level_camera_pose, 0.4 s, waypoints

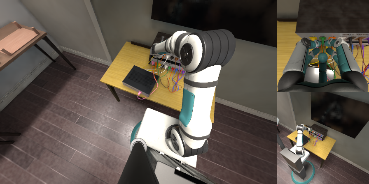R 192 617 683, 26 70 67, 34 58 -74, 25, tips 0 -22 147, 21 -7 147, 11 15 147, 12 -17 93, -18 -6 147. Base. Camera 1637, 0 91 42, 100 0 0
R548654421526570567534558426025t500500500i500500500m500500500r500500500l500500500 B500500500

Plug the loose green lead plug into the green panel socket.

R543637409526570567534558426026r500500501
